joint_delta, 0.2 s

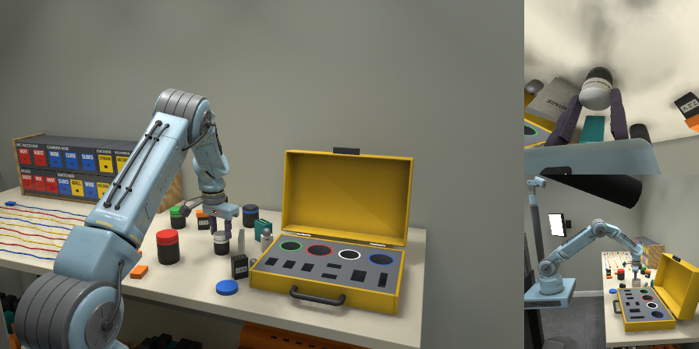R joints 2 49 18 82 -34 61 21, 652 88 61, 0 -1 -100, 27 96 -1, 43. Torso joints 491. Base. Camera -336 -465 544, 89 37 -27, 38 -93 -2

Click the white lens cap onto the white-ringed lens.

R503516501501504484500491 T499 B500500500
